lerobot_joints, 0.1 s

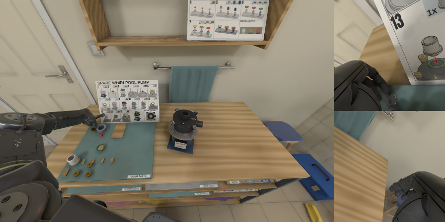R joints 26 107 -4 119 98 -69 29, 418 -384 383, 0 0 -100, 100 0 0, 81, tips 13 -10 103, 18 89 104, 3 90 105, -11 90 102, -24 88 86. L joints 78 71 -121 62 60 -35 83, 466 660 7, 0 0 -100, -49 -87 0, 10, tips 14 -23 90, 15 -55 92, 6 -37 62, -8 -34 55, -18 -33 50. Torso joints 715. Base. Head 18 42. Camera 132 26 612, 71 23 -67, 31 -95 0
{"right_j1.pos": 25.9, "right_j2.pos": 107.3, "right_j3.pos": -3.5, "right_j4.pos": 119.3, "right_j5.pos": 98.3, "right_j6.pos": -68.8, "right_j7.pos": 28.9, "right_grip.pos": 100, "right_thumb_x.pos": 12.5, "right_thumb_y.pos": -10.4, "right_thumb_z.pos": 103.3, "right_index_x.pos": 17.8, "right_index_y.pos": 89.0, "right_index_z.pos": 104.3, "right_middle_x.pos": 3.3, "right_middle_y.pos": 89.6, "right_middle_z.pos": 105.3, "right_ring_x.pos": -10.6, "right_ring_y.pos": 89.9, "right_ring_z.pos": 102.2, "right_little_x.pos": -23.7, "right_little_y.pos": 87.8, "right_little_z.pos": 85.8, "left_j1.pos": 78.3, "left_j2.pos": 71.4, "left_j3.pos": -120.6, "left_j4.pos": 61.7, "left_j5.pos": 59.9, "left_j6.pos": -34.5, "left_j7.pos": 82.8, "left_grip.pos": 13, "left_thumb_x.pos": 14.4, "left_thumb_y.pos": -23.2, "left_thumb_z.pos": 90.3, "left_index_x.pos": 14.8, "left_index_y.pos": -55.4, "left_index_z.pos": 91.6, "left_middle_x.pos": 5.5, "left_middle_y.pos": -36.8, "left_middle_z.pos": 62.2, "left_ring_x.pos": -8.0, "left_ring_y.pos": -34.3, "left_ring_z.pos": 55.1, "left_little_x.pos": -18.2, "left_little_y.pos": -32.7, "left_little_z.pos": 49.9, "t1.pos": 715.2, "forward.pos": 0.0, "left.pos": 0.0, "turn_left.pos": 0.0, "pan.pos": 17.9, "tilt.pos": 41.9}

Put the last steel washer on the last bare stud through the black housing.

{"right_j1.pos": 25.7, "right_j2.pos": 107.4, "right_j3.pos": -3.3, "right_j4.pos": 119.3, "right_j5.pos": 98.3, "right_j6.pos": -68.8, "right_j7.pos": 28.9, "right_grip.pos": 100, "right_thumb_x.pos": 12.5, "right_thumb_y.pos": -10.3, "right_thumb_z.pos": 103.3, "right_index_x.pos": 17.8, "right_index_y.pos": 89.0, "right_index_z.pos": 104.3, "right_middle_x.pos": 3.3, "right_middle_y.pos": 89.6, "right_middle_z.pos": 105.3, "right_ring_x.pos": -10.6, "right_ring_y.pos": 89.9, "right_ring_z.pos": 102.2, "right_little_x.pos": -23.7, "right_little_y.pos": 87.8, "right_little_z.pos": 85.8, "left_j1.pos": 78.4, "left_j2.pos": 71.2, "left_j3.pos": -120.9, "left_j4.pos": 61.6, "left_j5.pos": 60.0, "left_j6.pos": -34.4, "left_j7.pos": 82.8, "left_grip.pos": 12, "left_thumb_x.pos": 14.4, "left_thumb_y.pos": -25.6, "left_thumb_z.pos": 90.3, "left_index_x.pos": 14.8, "left_index_y.pos": -53.0, "left_index_z.pos": 91.7, "left_middle_x.pos": 5.5, "left_middle_y.pos": -36.2, "left_middle_z.pos": 62.9, "left_ring_x.pos": -8.1, "left_ring_y.pos": -34.3, "left_ring_z.pos": 55.2, "left_little_x.pos": -18.0, "left_little_y.pos": -32.7, "left_little_z.pos": 49.9, "t1.pos": 715.0, "forward.pos": 0.0, "left.pos": 0.0, "turn_left.pos": 0.0, "pan.pos": 17.9, "tilt.pos": 41.9}
